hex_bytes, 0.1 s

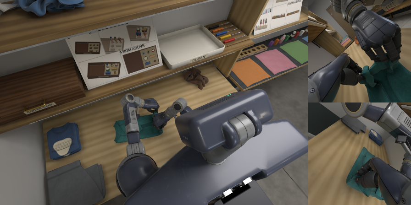R 24 969 442, 0 100 -1, -97 0 -23, 0, tips 15 39 125, 21 54 127, 3 54 125, -13 48 122, -28 49 110. L -6 968 561, 24 97 6, -94 24 -22, 0, tips 15 -38 126, 21 -54 127, 1 -51 126, -13 -47 122, -27 -49 109. Base. Camera 1063, -1 84 55, 100 1 0

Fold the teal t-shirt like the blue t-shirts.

7FA8897D6800800800FFF8008008008008008008008008008008008008008008007F48787B082D7F8801FFF800800800800800800800800800800800800800800800800800800
